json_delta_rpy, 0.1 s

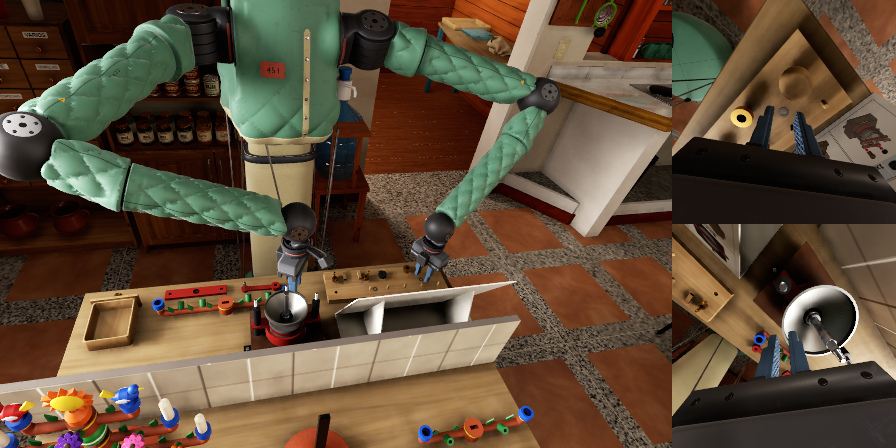R 588 -29 207, 0 0 -100, 86 -50 0, 14. L 472 412 45, 0 0 -100, 87 49 0, 28. Base. Camera 1236 -126 975, -73 21 -65, 21 97 9

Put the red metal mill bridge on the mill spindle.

{"right": {"position": {"x": -6.3, "y": -10.0, "z": 3.2}, "rotation": {"roll": 0.0, "pitch": 0.0, "yaw": 1.2}}}
